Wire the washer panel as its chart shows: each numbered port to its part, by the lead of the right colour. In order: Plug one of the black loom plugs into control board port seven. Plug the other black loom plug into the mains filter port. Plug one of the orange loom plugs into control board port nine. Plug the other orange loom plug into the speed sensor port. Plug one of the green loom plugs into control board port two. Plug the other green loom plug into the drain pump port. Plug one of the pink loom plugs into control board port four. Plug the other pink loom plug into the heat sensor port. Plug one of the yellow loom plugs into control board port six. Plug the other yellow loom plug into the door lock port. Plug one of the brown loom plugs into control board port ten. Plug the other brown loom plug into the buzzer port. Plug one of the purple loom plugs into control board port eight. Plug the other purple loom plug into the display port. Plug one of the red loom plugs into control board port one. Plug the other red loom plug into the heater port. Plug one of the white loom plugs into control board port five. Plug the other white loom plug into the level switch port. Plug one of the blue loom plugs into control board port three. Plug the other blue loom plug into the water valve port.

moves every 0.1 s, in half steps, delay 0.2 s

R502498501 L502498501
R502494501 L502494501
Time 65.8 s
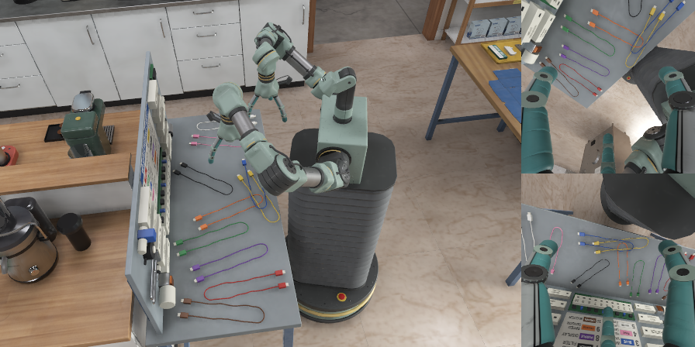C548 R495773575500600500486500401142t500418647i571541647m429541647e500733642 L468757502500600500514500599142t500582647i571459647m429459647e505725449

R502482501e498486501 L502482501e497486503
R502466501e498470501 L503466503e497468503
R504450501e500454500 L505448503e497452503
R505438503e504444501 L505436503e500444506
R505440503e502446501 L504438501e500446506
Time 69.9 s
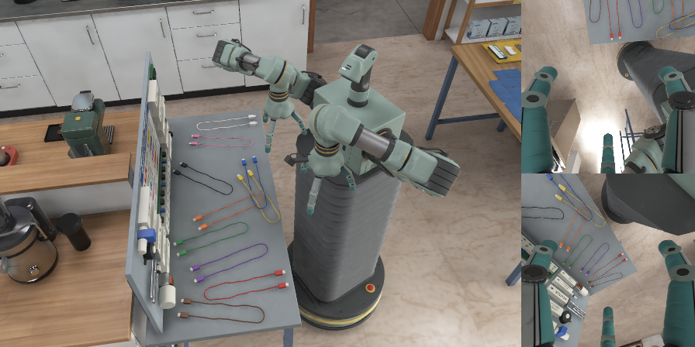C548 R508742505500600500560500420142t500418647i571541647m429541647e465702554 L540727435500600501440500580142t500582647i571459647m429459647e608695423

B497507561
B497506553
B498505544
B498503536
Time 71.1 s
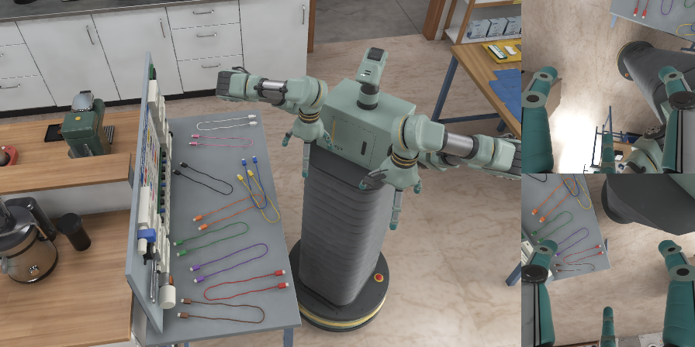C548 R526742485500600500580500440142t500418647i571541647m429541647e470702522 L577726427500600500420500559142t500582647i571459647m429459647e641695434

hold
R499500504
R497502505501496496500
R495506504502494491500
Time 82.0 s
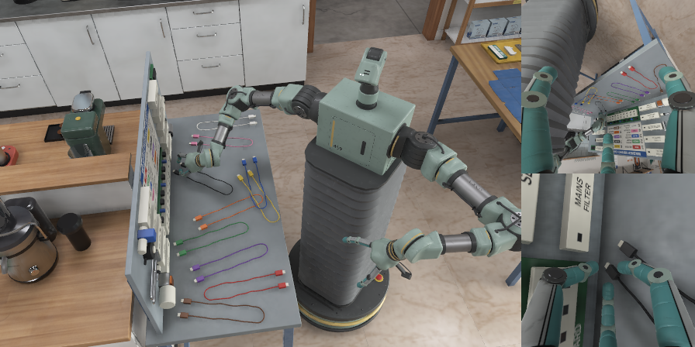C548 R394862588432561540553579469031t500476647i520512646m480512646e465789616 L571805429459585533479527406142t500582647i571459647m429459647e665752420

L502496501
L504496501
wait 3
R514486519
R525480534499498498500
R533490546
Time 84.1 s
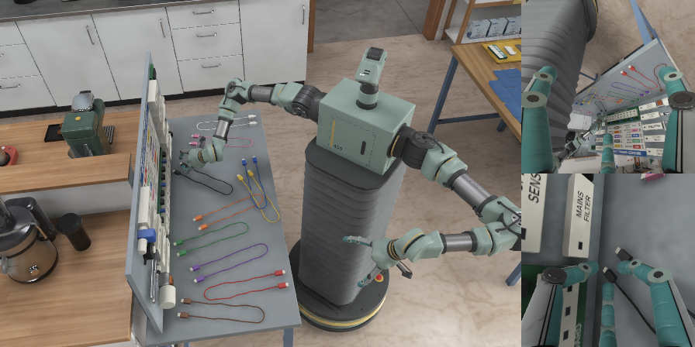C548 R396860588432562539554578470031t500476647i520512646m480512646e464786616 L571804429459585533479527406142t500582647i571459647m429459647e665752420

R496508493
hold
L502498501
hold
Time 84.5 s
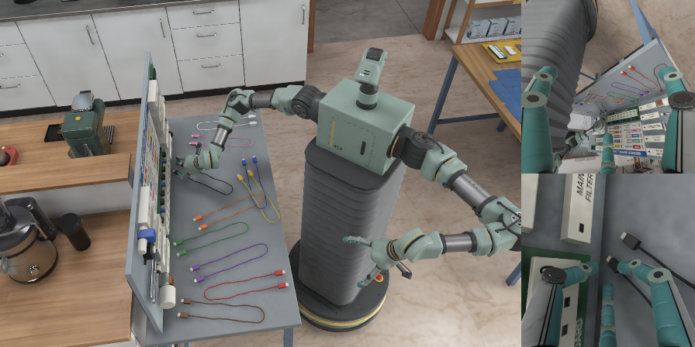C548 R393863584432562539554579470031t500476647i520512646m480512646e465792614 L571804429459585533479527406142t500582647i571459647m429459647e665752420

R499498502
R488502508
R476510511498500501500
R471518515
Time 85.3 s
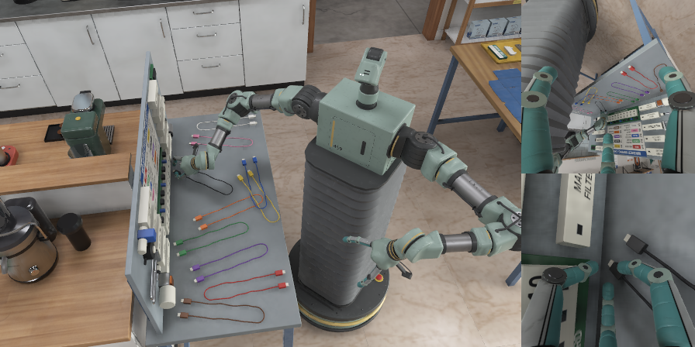C548 R388867586432562539553579469031t500476647i520512646m480512646e465795611 L571804429459585533479527406142t500582647i571459647m429459647e665752420

R502514499
R502508501
hold
Ri501502501m499502501
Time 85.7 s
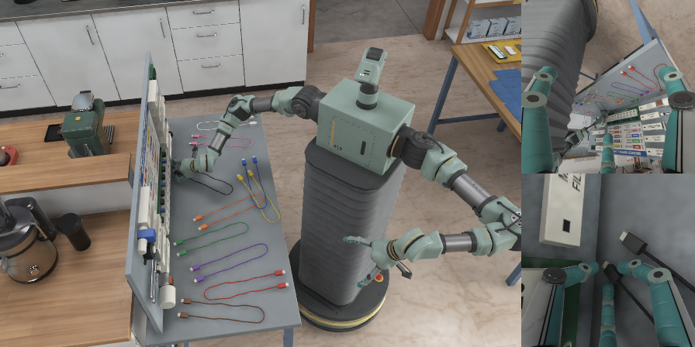C548 R387871586431562539553579469031t500476647i520510646m480511646e466797610 L571804429459585533479527406142t500582647i571459647m429459647e665752420

Ri501503501m499503501
Ri501504501
Rt500505500i497501501m503501501
Rt500512500i490496501m510496501
R503504503t500512500
R503506503t500503499i496499499m504499499
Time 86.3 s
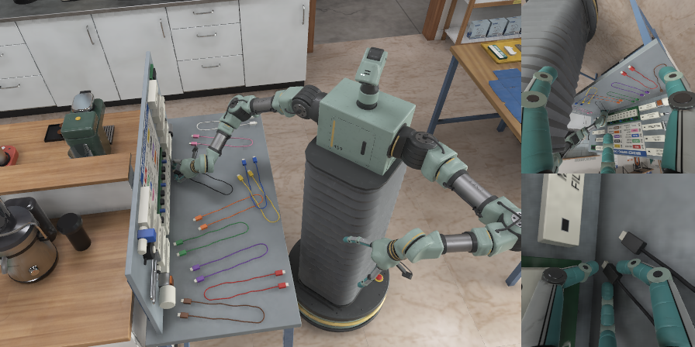C548 R388871586431562539553579469028t500478647i520510646m481510646e466797610 L571804429459585533479527406142t500582647i571459647m429459647e665752420

Rt500509494i486494491m514494491
Rt500516489i476489483m524489483
Rt500521487i470486478m530486478
R501498502t500516489i468487475m532486475
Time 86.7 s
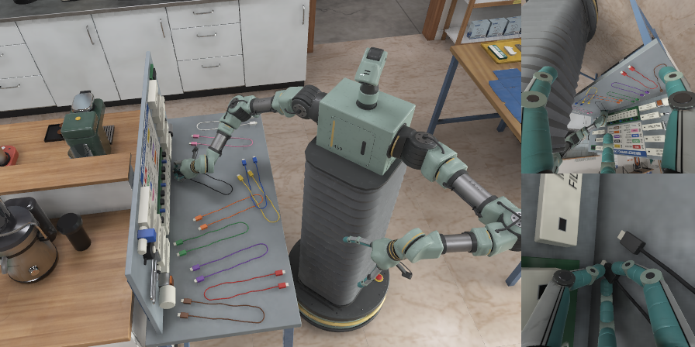C548 R388872586431562539553579469011t500490644i515504645m486504646e466798610 L571804429459585533479527406142t500582647i571459647m429459647e665752420

Rt500513491
hold
Rm532488476
Rt500512492i468488476
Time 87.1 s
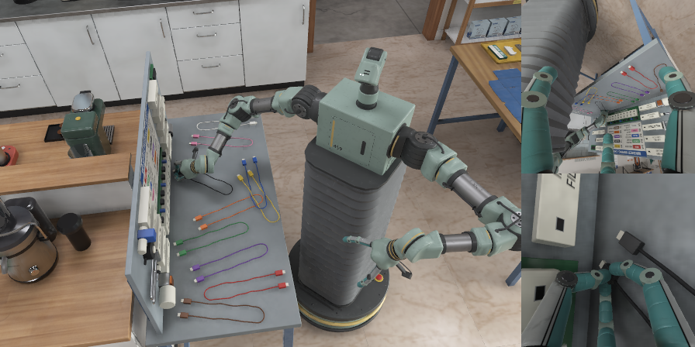C548 R388872587431562539553579469006t500496640i514503644m486502645e466798610 L571804429459585533479527406142t500582647i571459647m429459647e665752420

R504494501m532488475
R519472501
R535448500500498500500
R553422490501490502500
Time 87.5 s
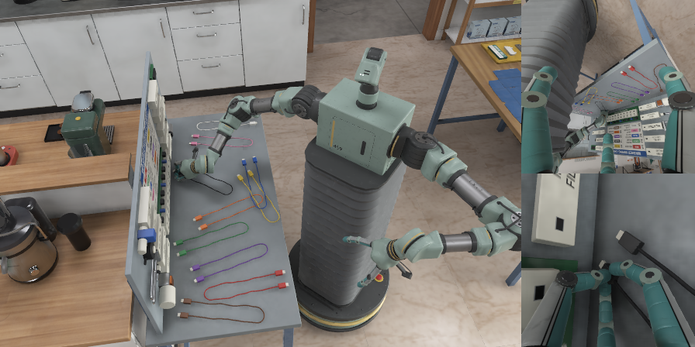C548 R388871587432562539553579469006t500496640i514503644m486503644e466797611 L571804429459585533479527406142t500582647i571459647m429459647e665752420

R565412478501480502500
R565412459501468502500m533489475
R561424446501462502500
R549440433501458504500
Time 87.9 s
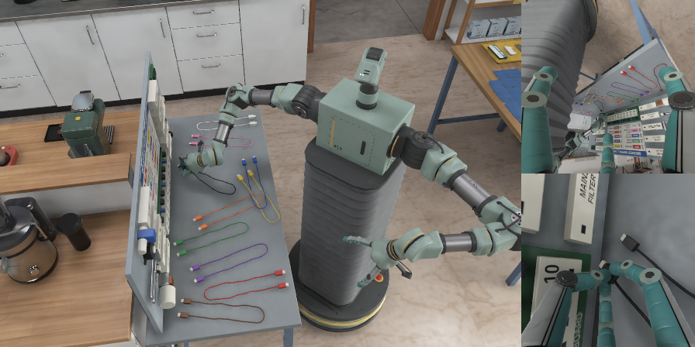C548 R398857583427561531556579475006t500496640i514503644m486503644e464781618 L571804429459585533479527406142t500582647i571459647m429459647e665752420

R537456428499456504500
R521470425499456504500t500512493i467489475
R509484426499456504500
R494496431499456504500
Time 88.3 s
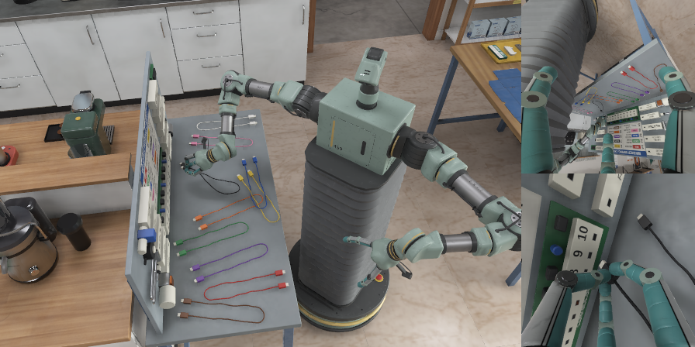C548 R405849570420559511558581491005t500496640i514503644m486503645e460770618 L571804429459585533479527406142t500582647i571459647m429459647e665752420

R482508439499458502500
R465518454499466502500t500511493m534489474
R459524467499478502500
R468518483
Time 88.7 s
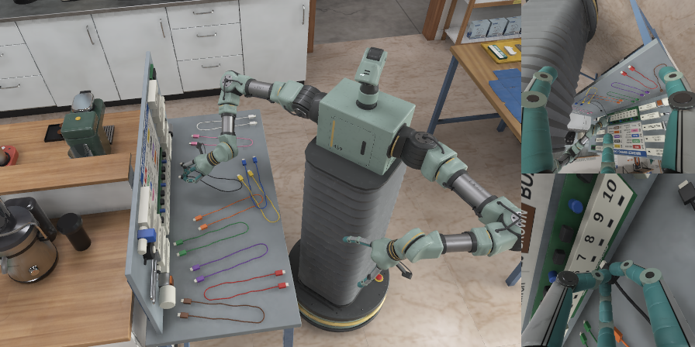C548 R402850557419557490557582505005t500496641i514503644m486503645e460772618 L571804429459585533479527406142t500582647i571459647m429459647e665752420

R485508492498496501500
R498498501
hold
hold
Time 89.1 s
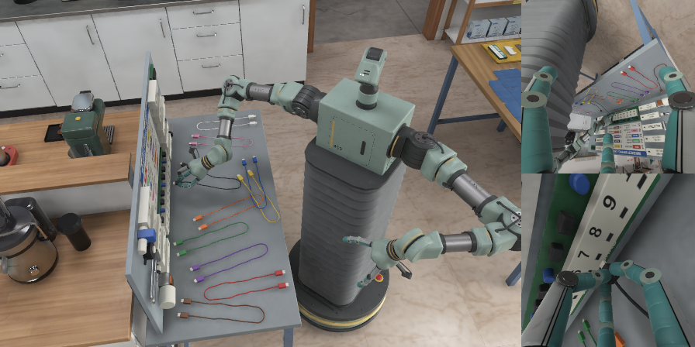C548 R398852555419557486556582507005t500496641i514503644m486503645e461777618 L571804429459585533479527406142t500582647i571459647m429459647e665752420

Rt500510493i466489474m535490473
hold
hold
R501498502
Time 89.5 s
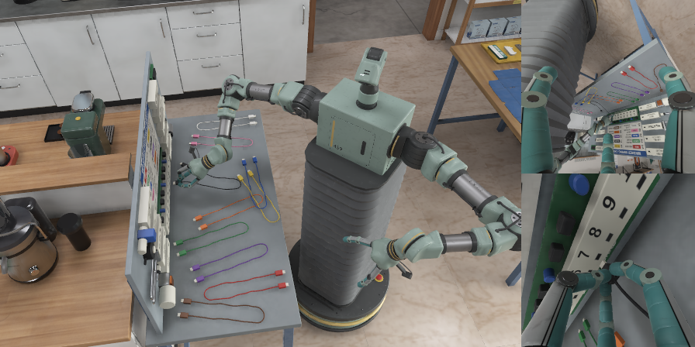C548 R398852555419557486556582507005t500496641i514503644m487503645e461776618 L571804429459585533479527406142t500582647i571459647m429459647e665752420

Rt500509494
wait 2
R494496500501502498500
R485494500502502493500t500509495
R480494498i465490473
R483494499
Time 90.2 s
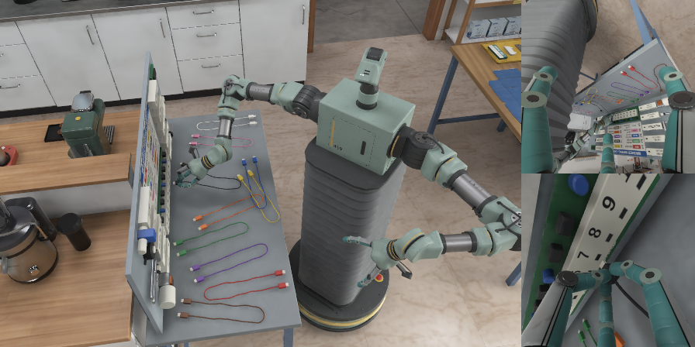C548 R397852555419558486557582507005t500496641i514503644m487503645e461777617 L571804429459585533479527406142t500582647i571459647m429459647e665752420

R487498500502500499500m536490472
R487496500t500508495
R487496500
R487496500m535490473
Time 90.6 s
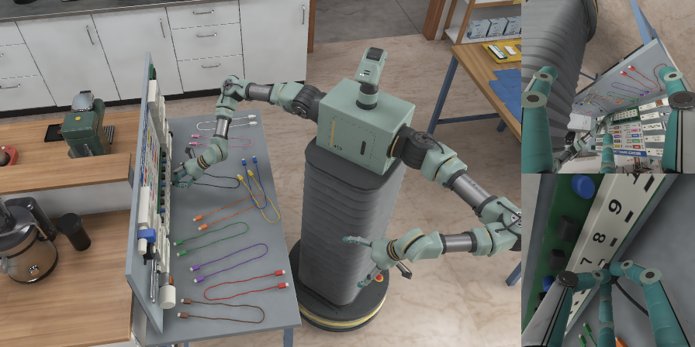C548 R394852554421560487559580508005t500496641i514503644m487503645e461777616 L571804429459585533479527406142t500582647i571459647m429459647e665752420

Ri466490474m535490474
R490498501
Rt500507496
hold
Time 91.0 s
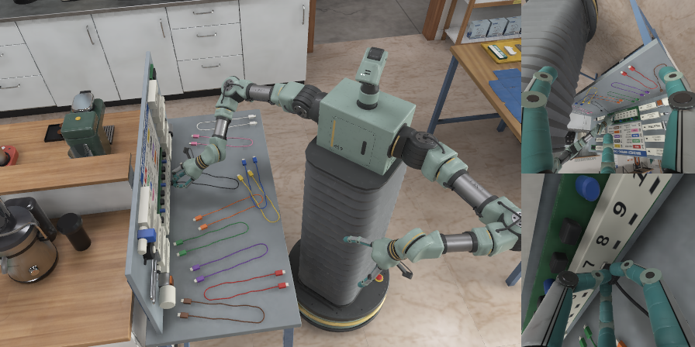C548 R393852554421560487559580508005t500497641i514503644m487504645e460777616 L571804429459585533479527406142t500582647i571459647m429459647e665752420

hold
R488498502m535490473
R483498499
R479498500t500506496
R477498499t500506497
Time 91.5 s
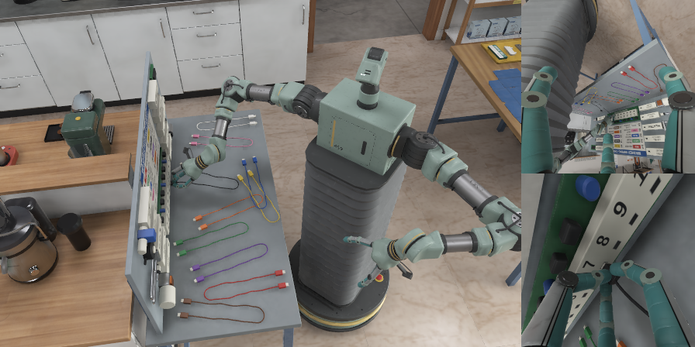C548 R392852554421560487559580508005t500497640i514504644m487504645e460778616 L571804429459585533479527406142t500582647i571459647m429459647e665752420

R477498501t500505497i465490474m535490473
R485498500
R495498504t500512491i469486476m531485476
R503498503
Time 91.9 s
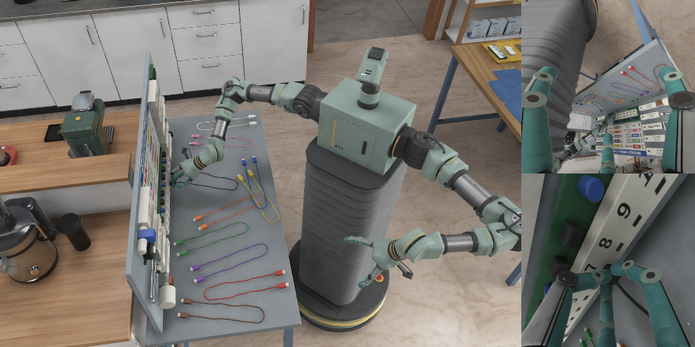C548 R391852554421560487560580508005t500497640i514504644m487505645e460778615 L572804429459585533479527406142t500582647i571459647m429459647e665752420

R505498503m531486476
R503496503i469487477
hold
hold
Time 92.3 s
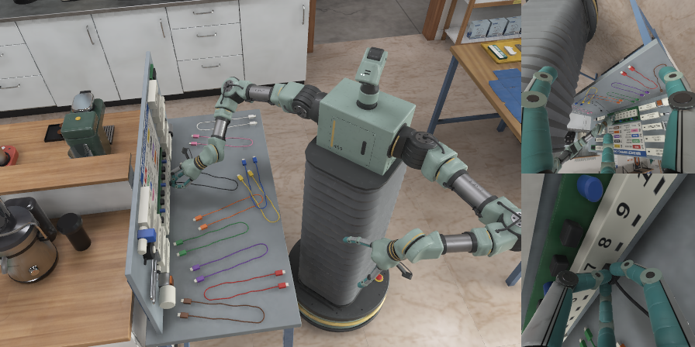C548 R391852554421560488559580508005t500497640i514503644m486503644e460778616 L571804429459585534479527406142t500582647i571459647m429459647e665752420

hold
Rt500497499i485494490m515494490
Rt500488500i507504499m493504499
Rt500490499
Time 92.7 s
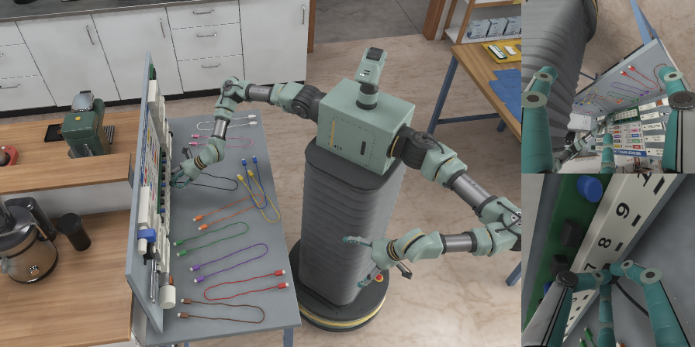C548 R391852554421560487559580508006t500496640i514503644m486503645e460778616 L571804429459585533479527406142t500582647i571459647m429459647e665752420

Rt500489500i507505499m494506499
Rt500499501i508506500m492507500
R504498501t500500504i502504502m498504502
Rt500500506i499502503m501502503
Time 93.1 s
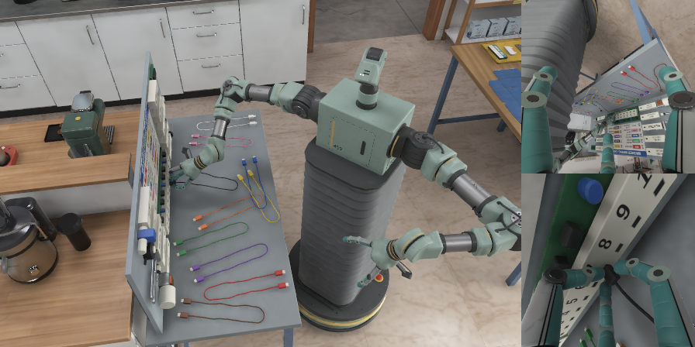C548 R391852554421559487559580508024t500484640i521508643m479508643e460777616 L571804429459585533479527406142t500582647i571459647m429459647e665752420

Rt500498505i496501503m504500503
Rt500498503
hold
Rt500498501m502500500
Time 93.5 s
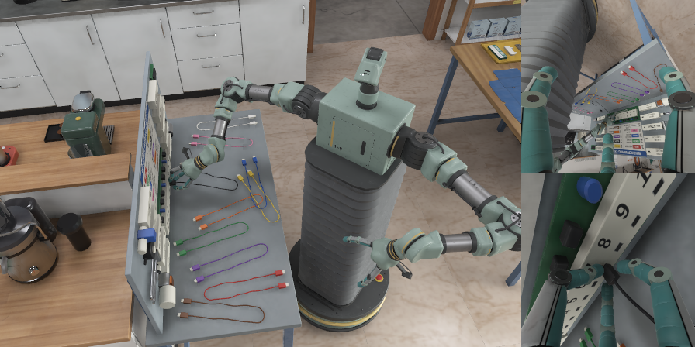C548 R391852554421559487559580508025t500484645i520510646m480510646e460778616 L571804429459585533479527406142t500582647i571459647m429459647e665752420

Rt500497502
Rt500496503
R502496501t500495503
R509496503t500495503
R518494505t500495502
R524480510t500496500
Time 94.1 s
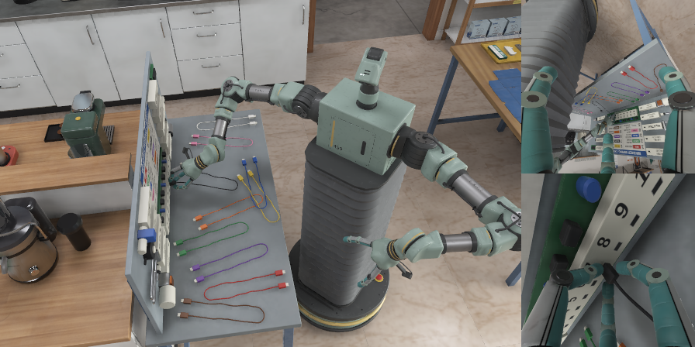C548 R392852554421560487559580508024t500483647i519510646m482510646e460777616 L571804429459585533479527406142t500582647i571459647m429459647e665752420

R526464515500502500500t500500498
R534454536500512500500t500503498
R544458556502524499500
R554476576504534499500
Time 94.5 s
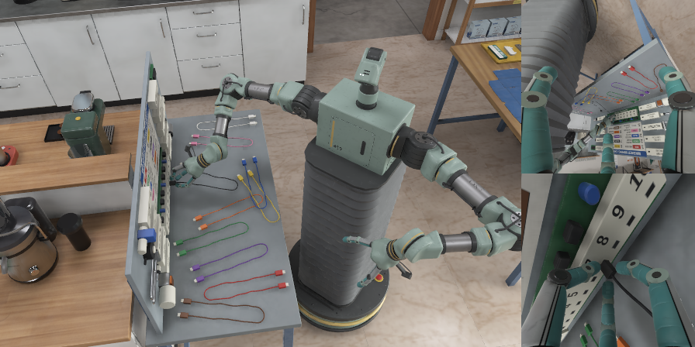C548 R395848556420559488559580507026t500480647i519510646m482510646e459768617 L571804429459585533479527406142t500582647i571459647m429459647e665752420

R556498588503540497500t500501500
R548516596503542495500t500501500
R533526601502544493500
R509530600502542491500
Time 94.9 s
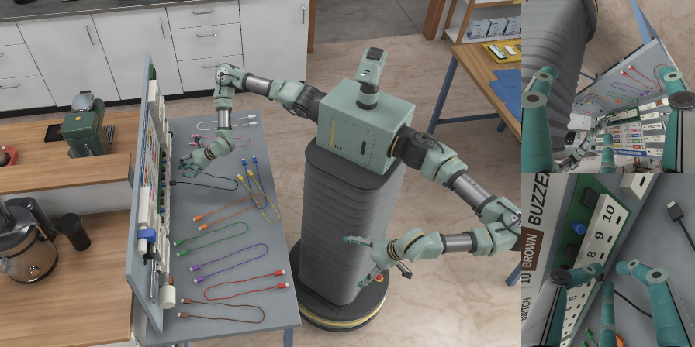C548 R404845569421560505560580496024t500482647i519510646m482510646e456758614 L571804429459585533479527406142t500582647i571459647m429459647e665752420

R490534593498542488500
R474540581494540487500
R468546568492538486500
R471552550494528487500
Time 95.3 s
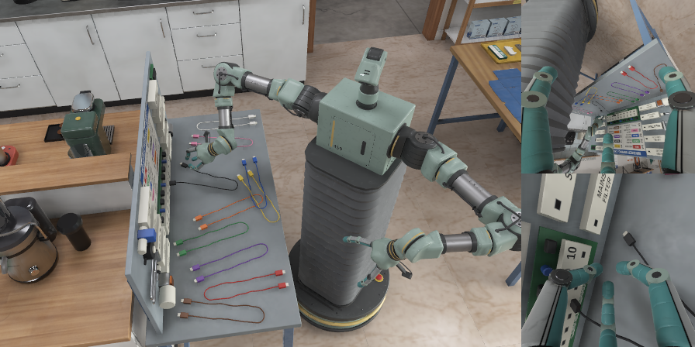C548 R406852587428565525562576480024t500483647i519510646m482510646e456757614 L571804429459585533479527406142t500582647i571459647m429459647e665752420

R477550534495518491500
R489536518
hold
hold
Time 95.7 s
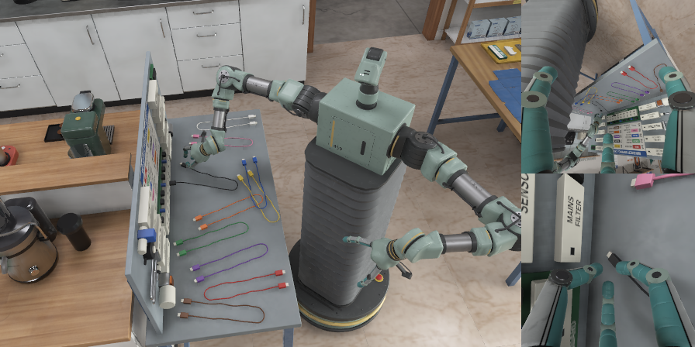C548 R401861596438571533563570467024t500483647i519510646m482510646e459767617 L571804429459585533479527406142t500582647i571459647m429459647e665752420

hold
hold
hold
hold
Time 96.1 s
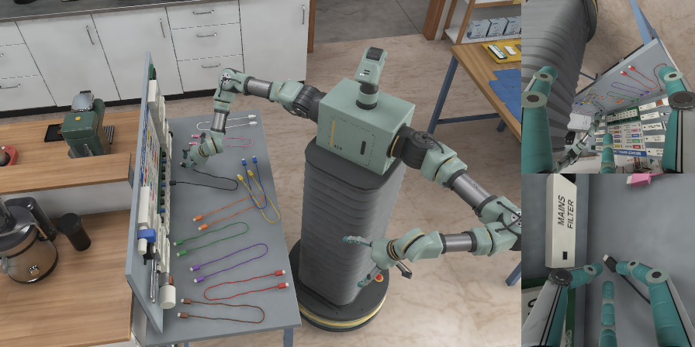C548 R400862596438571533563570467024t500483647i519510646m482510646e459767617 L571804429459585533479527406142t500582647i571459647m429459647e665752420

R487504506500504500500t500493500i502502500m497502500
R474512510500506500500
R468522512500506500500
R472526511501506502500
R483528507
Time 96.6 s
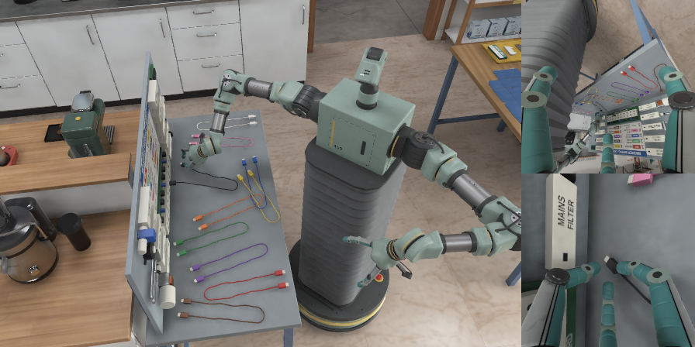C548 R397864597439571535562570465031t500477647i520512646m480512646e460772618 L571804429459585533479527406142t500582647i571459647m429459647e665752420

R493528504
R501522502
R504516501
hold
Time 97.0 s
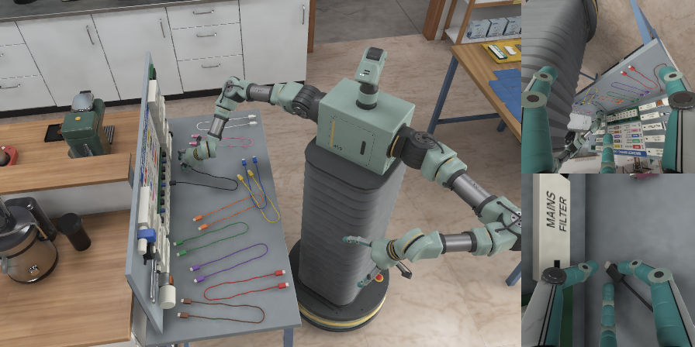C548 R394870598439571536561571464033t500476647i521512646m479512647e463781617 L571804429459585533479527406142t500582647i571459647m429459647e665752420

R504504501
Ri500502501
hold
Rm499503501
